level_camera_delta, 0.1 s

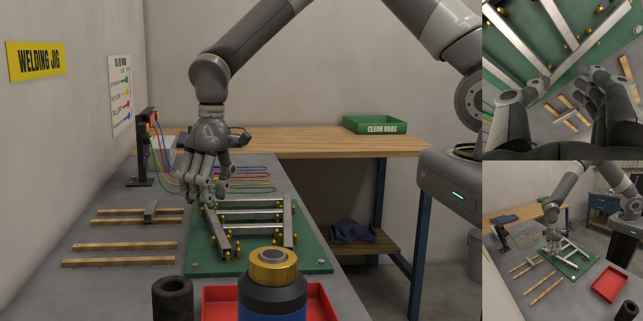R -70 323 956, -2 100 -5, -59 -6 -81, 45, tips 0 -35 176, 30 33 178, 0 33 178, -30 34 178. Base. Camera 417, 0 25 97, 100 0 0

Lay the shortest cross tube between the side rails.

R471500515501518500501t500500500i500499500m500500500r500500500 B500500500
